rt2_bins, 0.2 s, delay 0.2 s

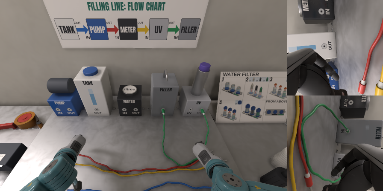R 391 -262 70, 43 -59 -68, 84 55 6, 13, tips 15 27 125, 15 66 125, 6 44 74. L 413 310 70, 29 67 -68, -93 36 -5, 13, tips 15 -27 124, 15 -67 125, 6 -44 74. Base. Head 0 41. Camera 137 0 599, 75 0 -66, 0 -100 0

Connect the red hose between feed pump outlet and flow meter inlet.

0 125 127 118 128 128 126 228 128 131 127 128 128 128 128 128 128 127 130 115 128 128 128 221 128 128 128 128 128 128 128 128 128 128 128 128 128 128
